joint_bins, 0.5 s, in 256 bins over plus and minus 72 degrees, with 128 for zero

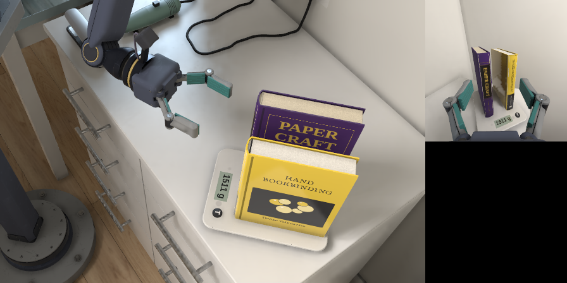R joints -34 72 -25 135 44 -91 -146, 544 -73 193, 92 -40 2, -40 -92 1, 86. Camera 594 -551 817, -5 56 -83, 99 16 4

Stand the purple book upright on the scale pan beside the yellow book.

124 121 133 129 144 136 119 240
